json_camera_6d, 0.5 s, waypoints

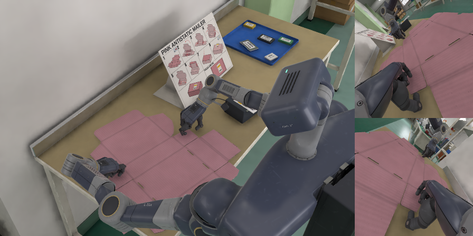R 57 63 1704, -8 76 65, -81 33 -49, 29, tips 16 16 107, 16 78 107, 6 44 75, -10 40 66, -21 39 60. L -242 241 1520, 5 67 74, -70 56 -45, 29, tips 16 -16 107, 16 -77 107, 6 -44 74, -10 -40 66, -22 -39 59. Base. Camera 1241, 1 -72 -69
{"right": {"position": [0.057, 0.063, 1.704], "rotation": [0.584, 0.564, -0.584, -0.808, 0.333, -0.486], "gripper": 0.029, "thumb": [0.016, 0.016, 0.107], "index": [0.016, 0.078, 0.107], "middle": [0.006, 0.044, 0.075], "ring": [-0.010, 0.040, 0.066], "little": [-0.021, 0.039, 0.060]}, "left": {"position": [-0.242, 0.241, 1.520], "rotation": [0.713, 0.493, -0.499, -0.699, 0.555, -0.450], "gripper": 0.029, "thumb": [0.016, -0.016, 0.107], "index": [0.016, -0.077, 0.107], "middle": [0.006, -0.044, 0.074], "ring": [-0.010, -0.040, 0.066], "little": [-0.022, -0.039, 0.059]}, "base": [0.000, 0.000, 0.000]}

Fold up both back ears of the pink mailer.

{"right": {"position": [0.063, 0.072, 1.694], "rotation": [0.583, 0.565, -0.584, -0.808, 0.333, -0.486], "gripper": 0.029, "thumb": [0.016, 0.017, 0.107], "index": [0.016, 0.078, 0.108], "middle": [0.006, 0.044, 0.074], "ring": [-0.010, 0.040, 0.066], "little": [-0.021, 0.039, 0.060]}, "left": {"position": [-0.235, 0.251, 1.510], "rotation": [0.713, 0.493, -0.499, -0.699, 0.556, -0.450], "gripper": 0.029, "thumb": [0.016, -0.016, 0.107], "index": [0.016, -0.077, 0.107], "middle": [0.006, -0.044, 0.074], "ring": [-0.010, -0.041, 0.066], "little": [-0.021, -0.039, 0.060]}, "base": [0.012, -0.002, 0.000]}
